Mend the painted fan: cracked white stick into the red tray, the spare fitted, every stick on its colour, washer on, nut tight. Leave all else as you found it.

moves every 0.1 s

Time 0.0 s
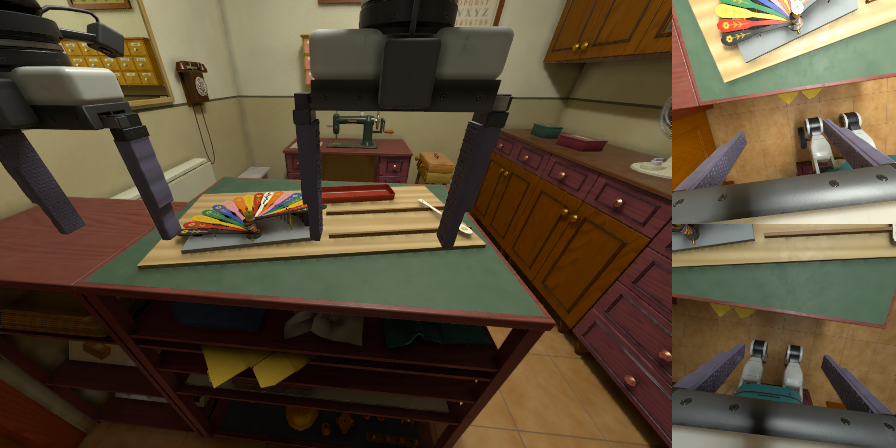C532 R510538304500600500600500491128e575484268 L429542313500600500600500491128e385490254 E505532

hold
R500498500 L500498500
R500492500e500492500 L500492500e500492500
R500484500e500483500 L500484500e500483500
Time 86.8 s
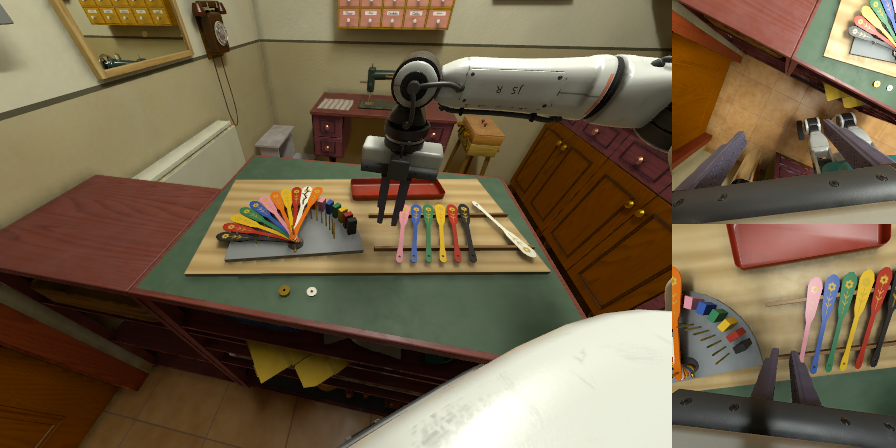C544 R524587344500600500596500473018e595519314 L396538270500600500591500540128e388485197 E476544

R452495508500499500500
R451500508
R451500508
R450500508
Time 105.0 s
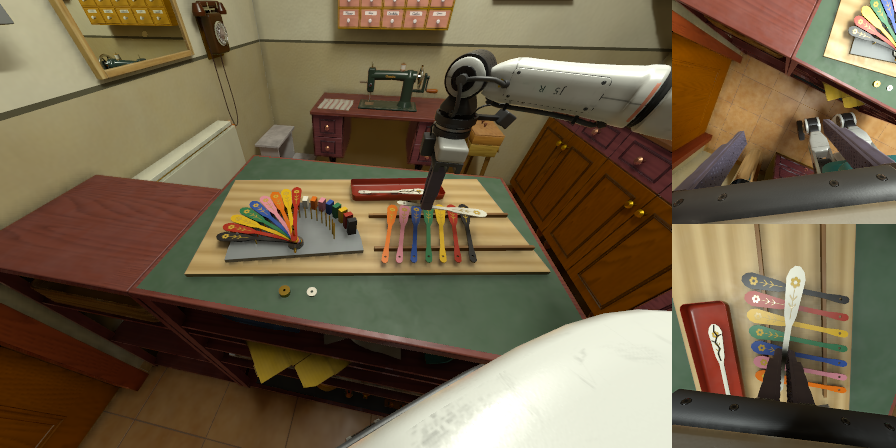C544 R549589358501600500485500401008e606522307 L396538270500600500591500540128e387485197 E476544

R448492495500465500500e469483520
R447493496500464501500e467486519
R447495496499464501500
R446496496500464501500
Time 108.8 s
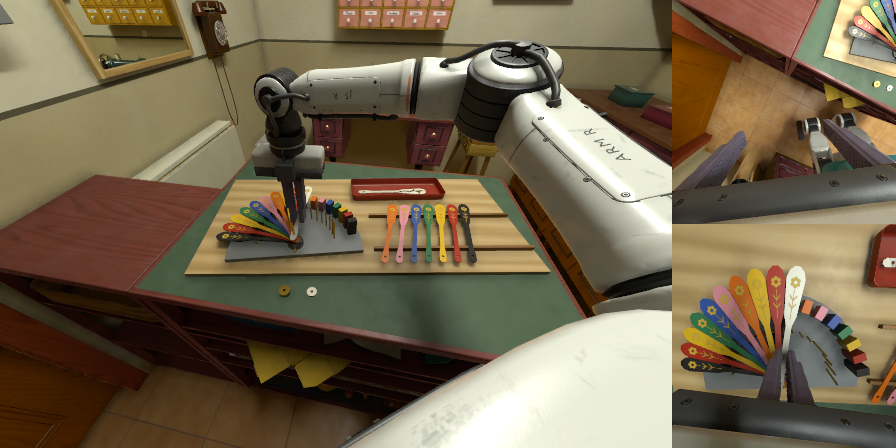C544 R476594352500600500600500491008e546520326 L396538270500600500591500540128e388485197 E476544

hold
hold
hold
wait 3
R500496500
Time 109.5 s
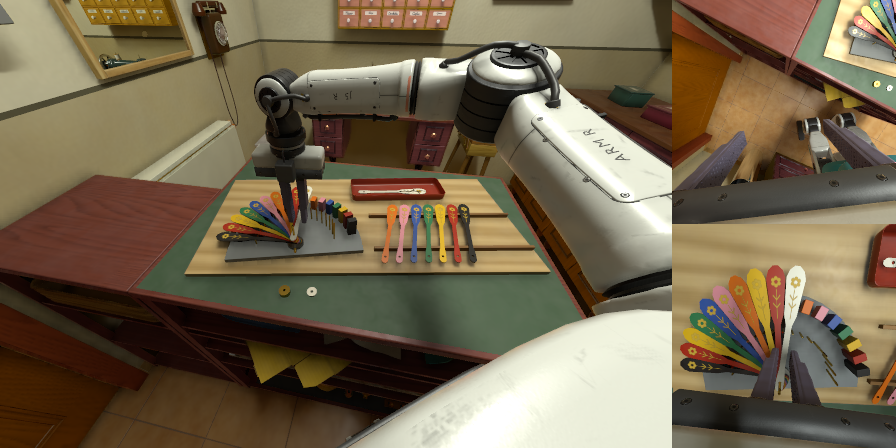C544 R476594352500600500600500491018e546520326 L396538270500600500591500540128e388485197 E476544

R501491500
R506484499
R514479497500501499500
R529485495500503500500
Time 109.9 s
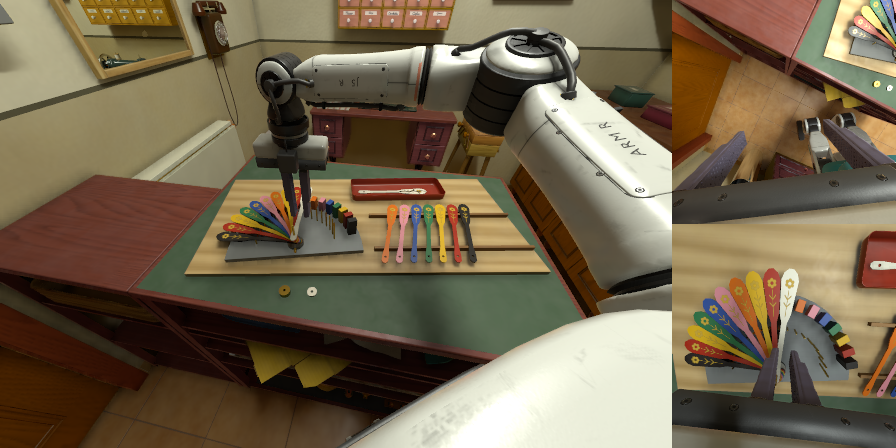C544 R479588352500600500600500491018e549517325 L396538270500600500591500540128e388485197 E476544

R542495492500505500500
R549500491500505500500e549495496
R550500490500505499500e549496492
R549500490499505499500e547500490
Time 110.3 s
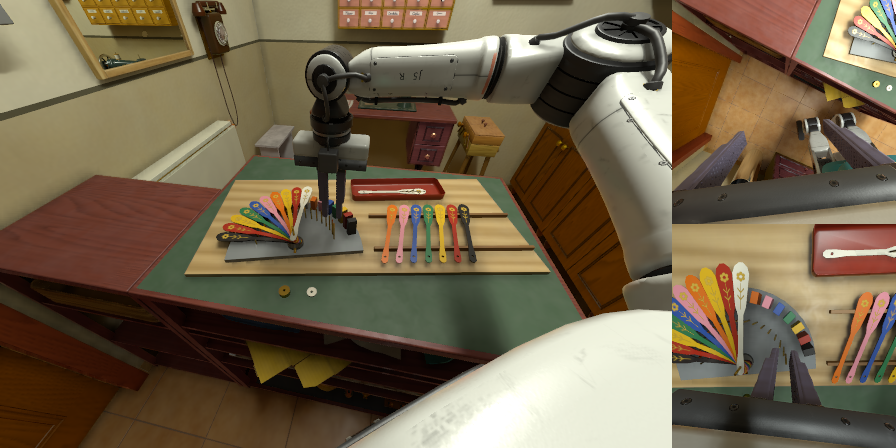C544 R499587348500600501599500483018e570515323 L396538270500600500591500540128e387485197 E476544

R549500491499505500500e545504488
R549500491499505500500e547505484
R548503491499505499500
R540512492500504499500
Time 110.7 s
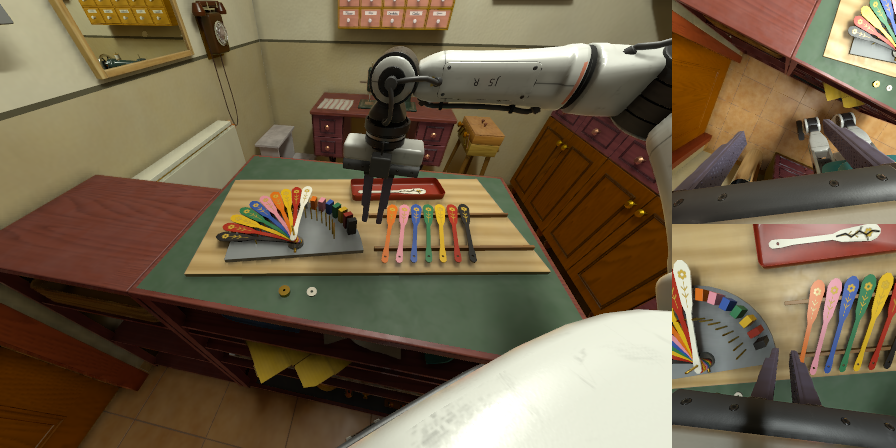C544 R520587344499600500597501476018e591518317 L396538270500600500591500540128e387485197 E476544

R529522494500503499500
R516525497
R505522499
R500512500
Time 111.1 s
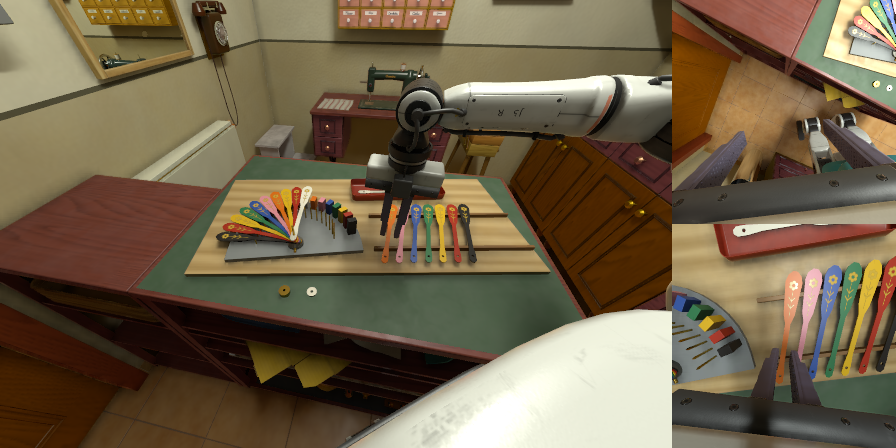C544 R528597342500600500596500473018e598523314 L396538270500600500591500540128e387485197 E476544

hold
R500500500
hold
R500501500
R500506500
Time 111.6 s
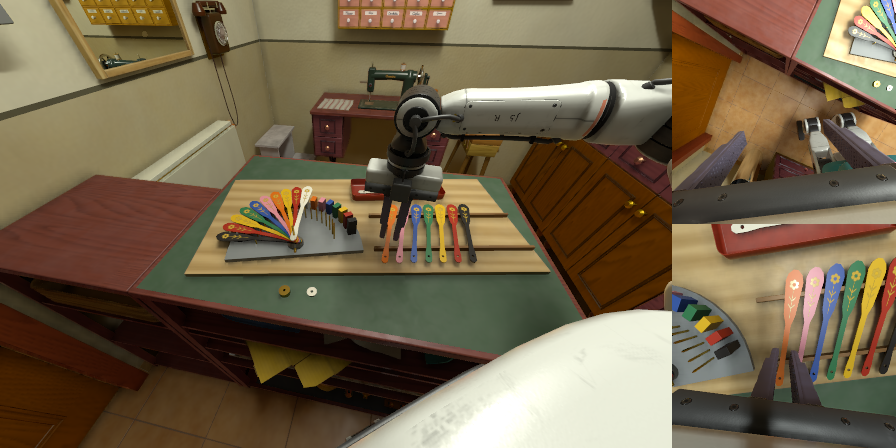C544 R528598342500600500596500473018e598523314 L396538270500600500591500540128e388485197 E476544

R500510500
R500509500
R500506500
R500503500
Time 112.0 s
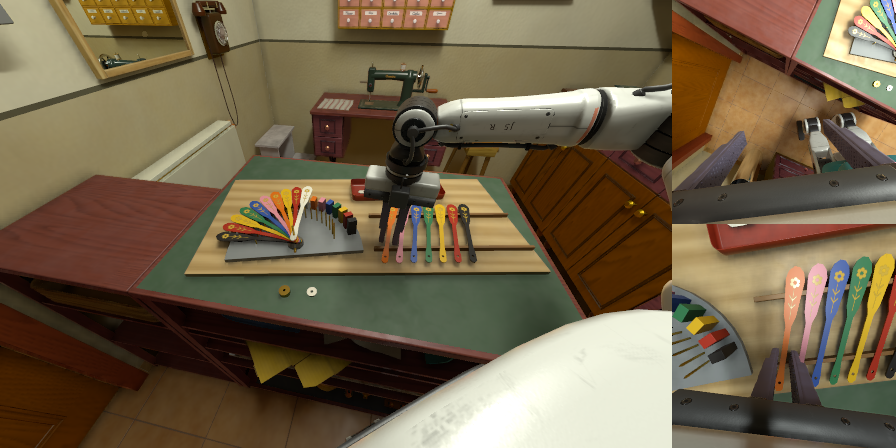C544 R529602342500600500596500473018e597524314 L396538270500600500591500540128e388485197 E476544

hold
hold
R500500500500500500482
hold
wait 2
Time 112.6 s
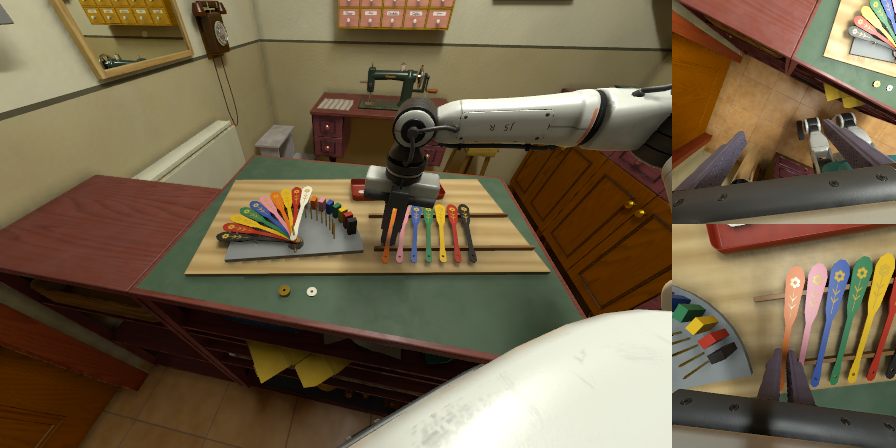C544 R529602342500600500596500473009e597524314 L396538270500600500591500540128e388485197 E476544

hold
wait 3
R500496500
R500490500
R500479500
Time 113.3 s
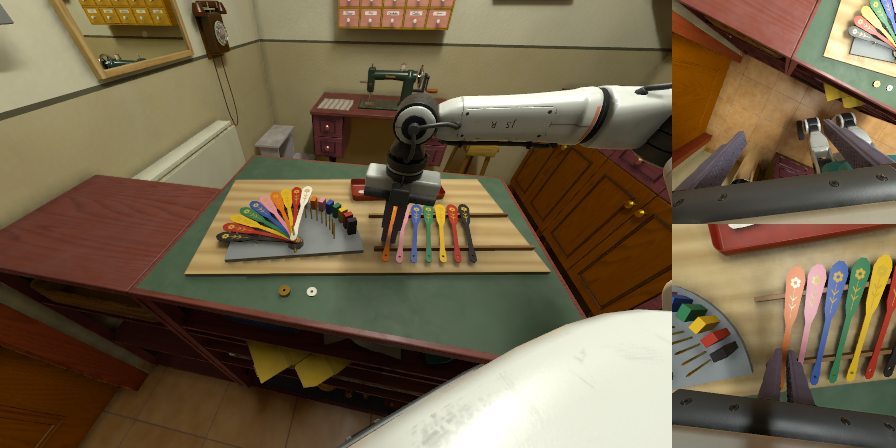C544 R528600342500600500596500473008e598524314 L396538270500600500591500540128e388485197 E476544

R497470501e498486498
R485470503
R470475506
R457484508
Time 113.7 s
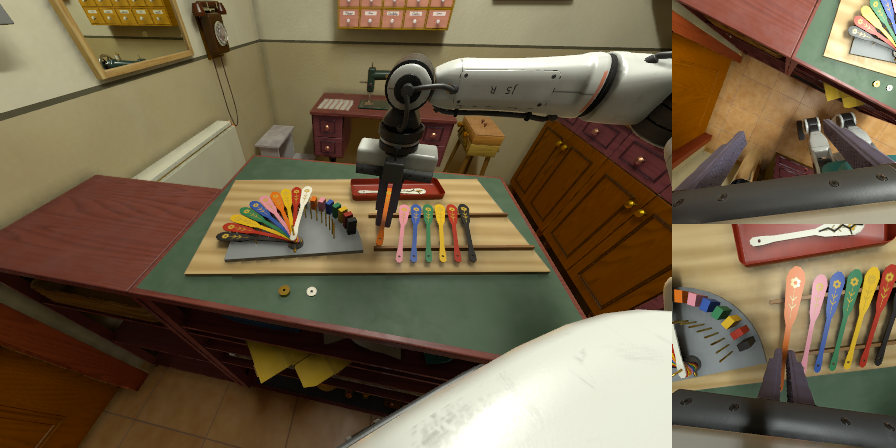C544 R522587344500600500596500473008e591518316 L396538270500600500591500540128e387485197 E476544

R450493510
R448497511
R449497511500499501500
R449497511e451495508
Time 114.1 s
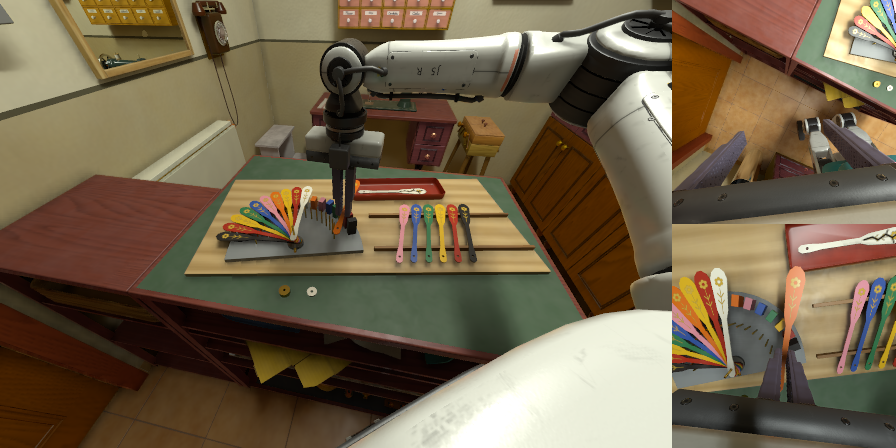C544 R499585348501600499597499474008e570515323 L396538270500600500591500540128e388485197 E476544

R451498510
R461500508
R473503506
R487503503
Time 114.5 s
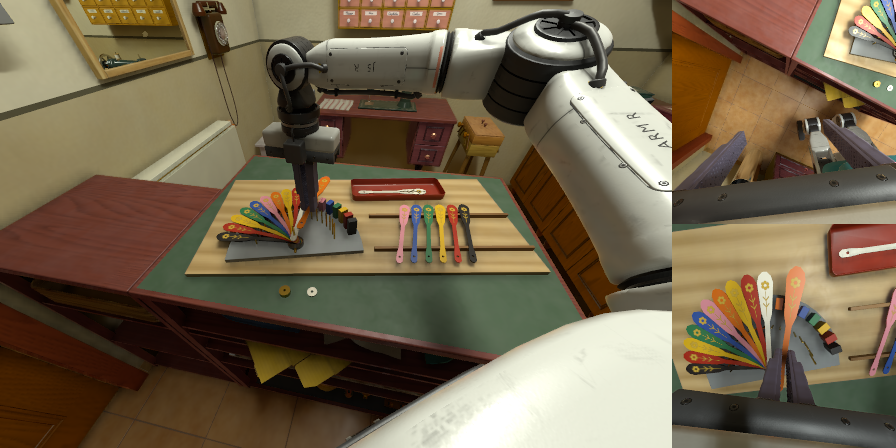C544 R482585351501600499597499474008e552515325 L396538270500600500591500540128e388485197 E476544

hold
hold
hold
R494502501
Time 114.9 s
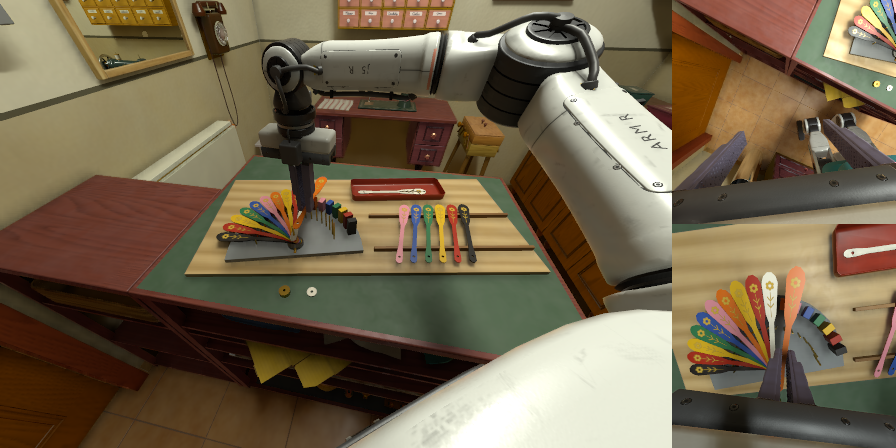C544 R481585351500600500597500474008e551515325 L396538270500600500591500540128e387485197 E476544

R489504501
R491504500
R497503500
R500503500
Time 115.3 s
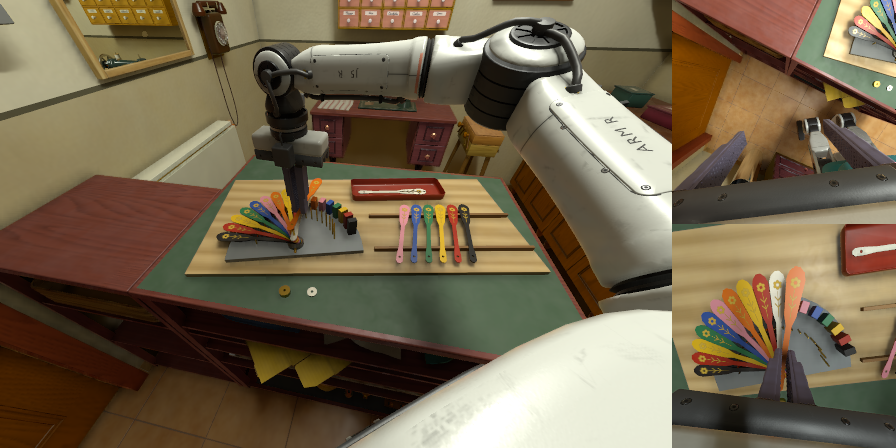C544 R478587352500600500597500474008e548516325 L396538270500600500591500540128e388485197 E476544

R501503500
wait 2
R500500500
hold
R500501500
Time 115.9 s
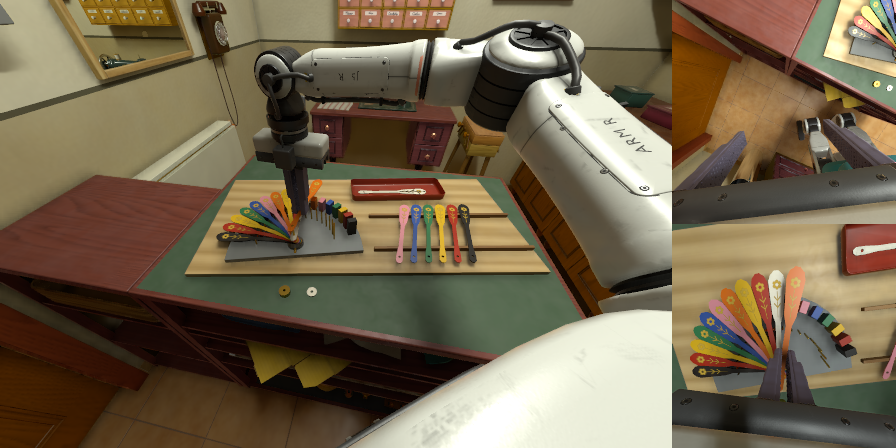C544 R478587352500600500597500474008e548516325 L396538270500600500591500540128e387485197 E476544

R500504500
R500507500
R500507500
R500505500
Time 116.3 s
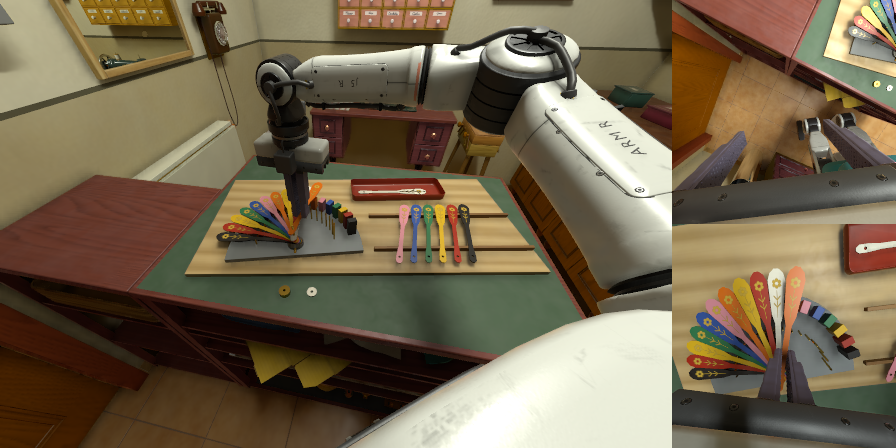C544 R478590352500600500597500474008e548518325 L396538270500600500591500540128e387485197 E476544

hold
hold
hold
R500506500
R500511500
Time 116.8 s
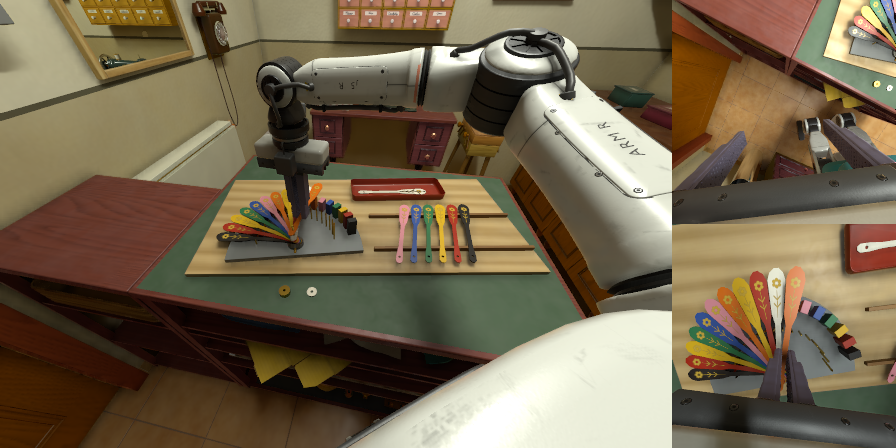C544 R478591352500600500597500474008e548518325 L396538270500600500591500540128e387485197 E476544

R500509500
R500504500500500500510
R500502500
hold
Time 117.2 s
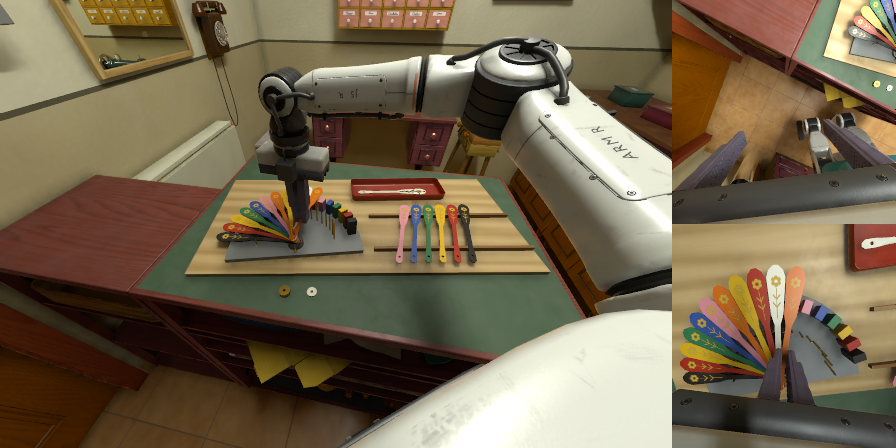C544 R478594352500600500597500474012e548520326 L396538270500600500591500540128e387485197 E476544

hold
hold
hold
R500496500
R501491500
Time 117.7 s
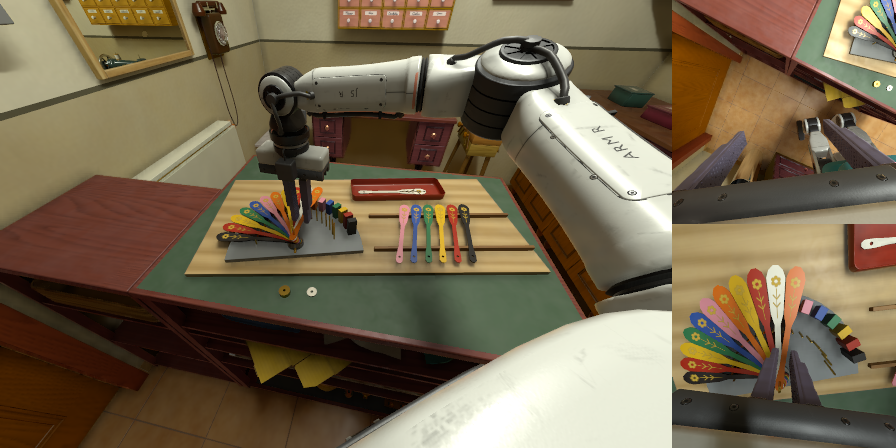C544 R478593352500600500597500474018e548519326 L396538270500600500591500540128e387485197 E476544

R507484499
R516481497
R531487495
R543495493e545493496
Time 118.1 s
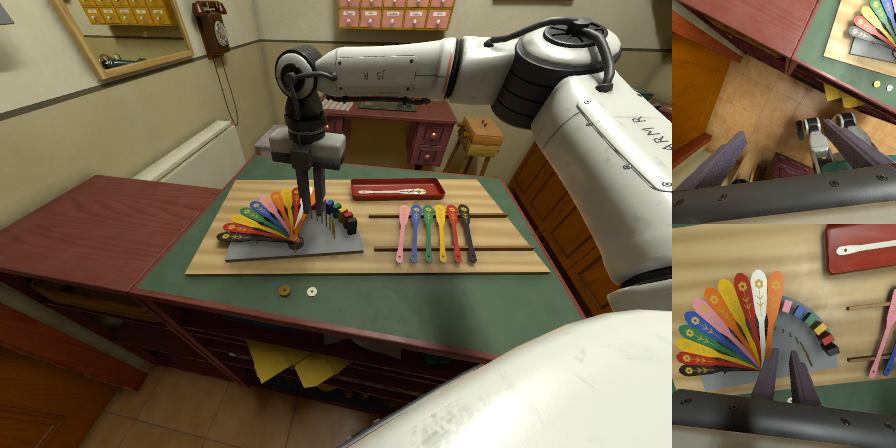C544 R488587350500600500597500474018e556516325 L396538270500600500591500540128e388485197 E476544

R549500492500501500500
R550500491
R550500492
R550500492
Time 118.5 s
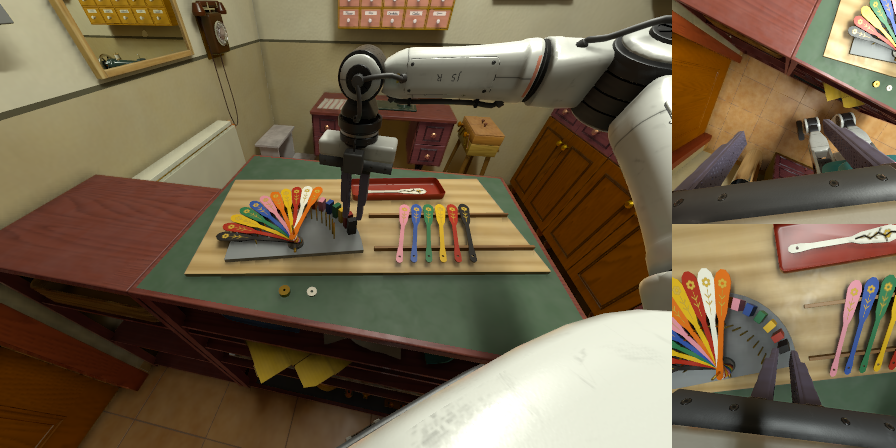C544 R510587346499600501596501473018e578516321 L396538270500600500591500540128e388485197 E476544

R550501492
R549503492e542507481
R544513492e537510481
R537523493499501499500
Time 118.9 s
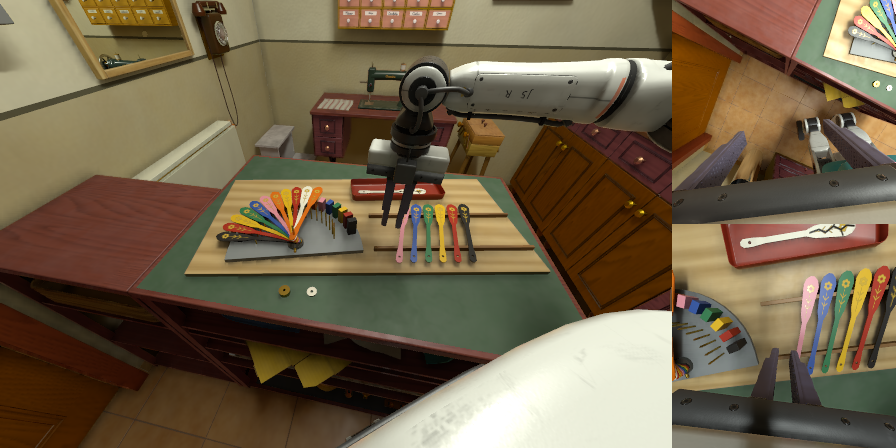C544 R530591343500600500596501473018e598520313 L396538270500600500591500540128e387485197 E476544

R526524496
R515520498
R506512499
hold
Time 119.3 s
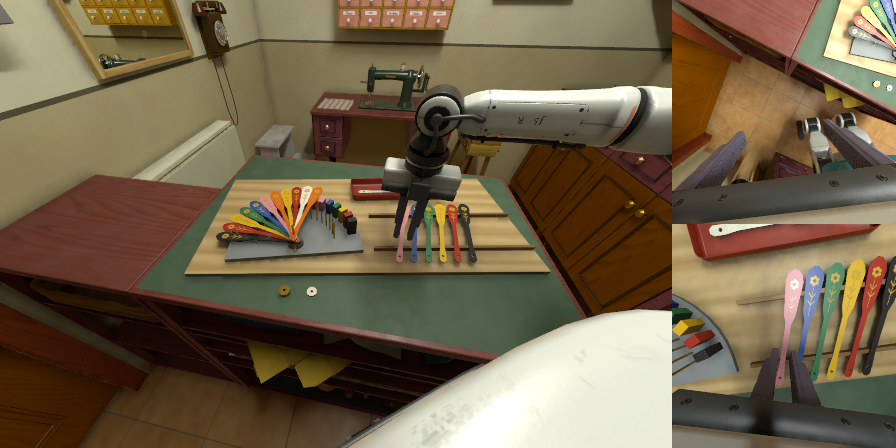C544 R536598342500600500596500473018e604524310 L396538270500600500591500540128e387485197 E476544

hold
hold
R500505500
R500510500
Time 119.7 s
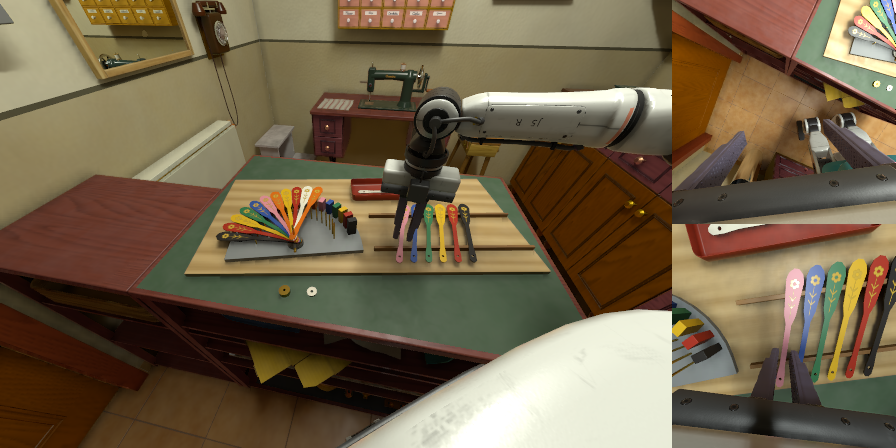C544 R536599342500600500596500473018e604525310 L396538270500600500591500540128e388485197 E476544

R500510500
R500506500
R500503500
hold
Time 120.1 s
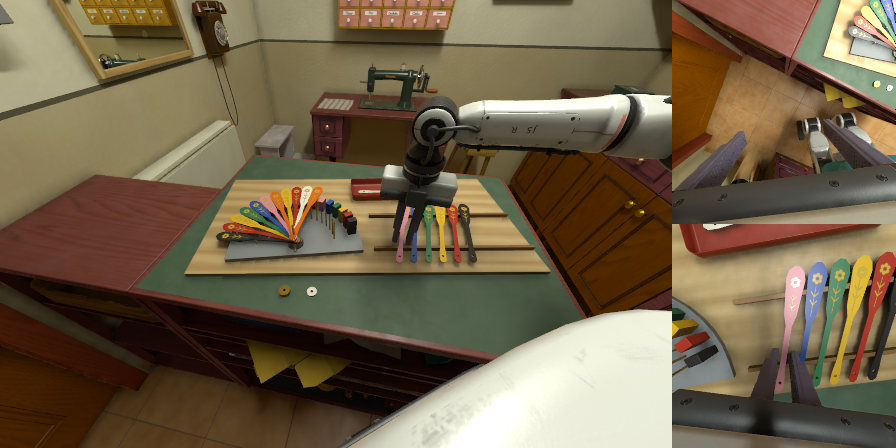C544 R536602342500600500596500473018e603526310 L396538270500600500591500540128e388485197 E476544

hold
R500500500500500500482
hold
hold
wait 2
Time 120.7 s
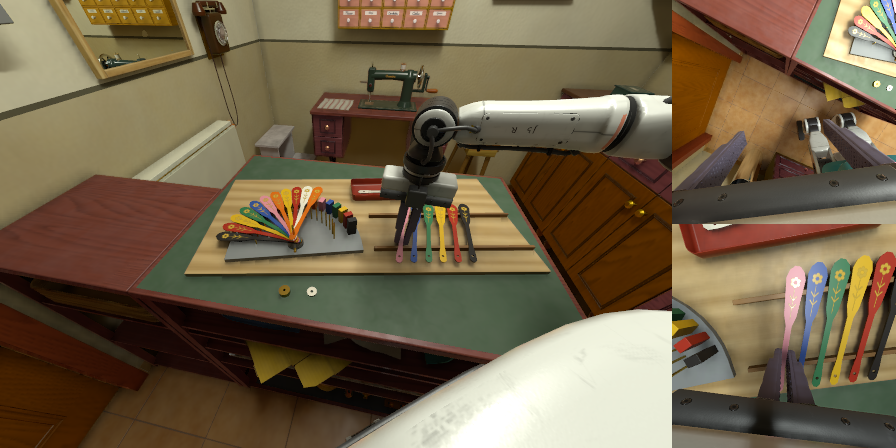C544 R536602342500600500596500473008e603526310 L396538270500600500591500540128e388485197 E476544

hold
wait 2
R500496500
R499490500
R495480501
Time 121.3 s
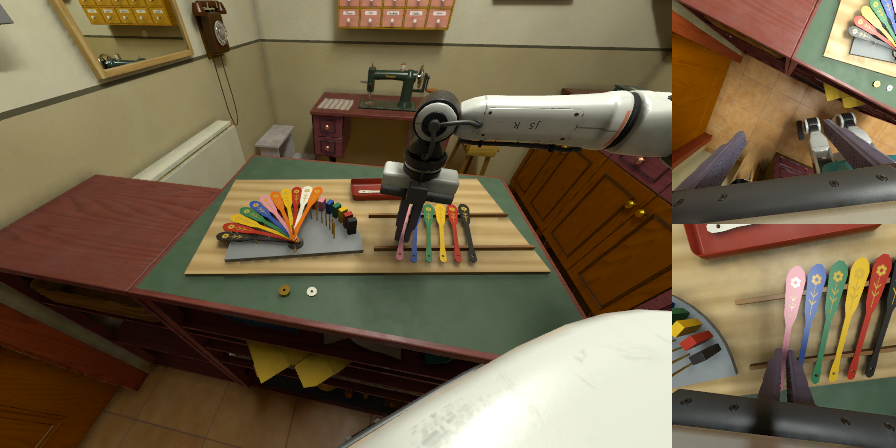C544 R536600342500600500596500473008e603525310 L396538270500600500591500540128e388485197 E476544

R488472502500501500500
R473470505500502500500e478482512
R460474507500503500500e467479517
R452484508500504500500e457482520
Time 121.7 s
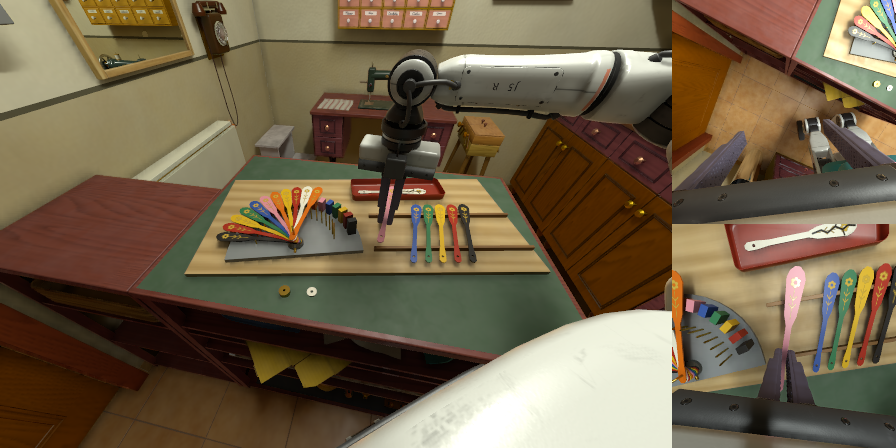C544 R522587344500600500595500469008e594518315 L396538270500600500591500540128e388485197 E476544

R449492509501505500500
R448496509501505501500
R447497509500504501500
R447497509500504501500
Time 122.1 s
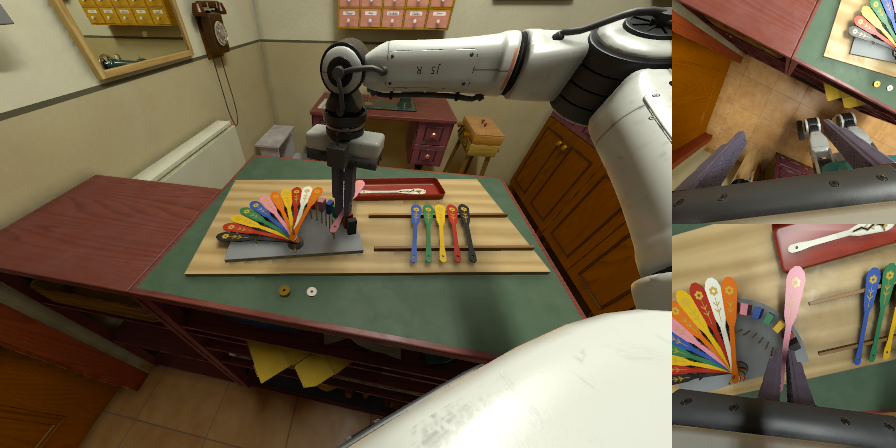C544 R499585348501600499593499462008e572514323 L396538270500600500591500540128e387485197 E476544

R449497509501504501500
R460500507501503501500
R473503505501503500500
R487502503
